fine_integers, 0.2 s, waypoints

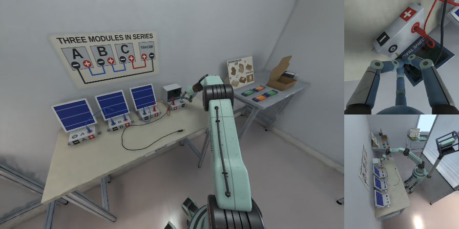R 558 -500 953, 69 5 -72, 71 14 69, 0, tips 0 -3 140, 10 2 145, -10 2 144. Base. Camera 38 149 1443, 54 -55 -63, -71 -70 0
55762,-50039,95332,16179,19065,7082,0,0,-321,14048,1029,227,14456,-992,187,14447,0,0,0

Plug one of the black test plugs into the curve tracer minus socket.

55662,-49988,94331,15824,18966,7295,2781,0,1274,12917,-2232,-1273,11605,2293,-1315,11604,4,2,0
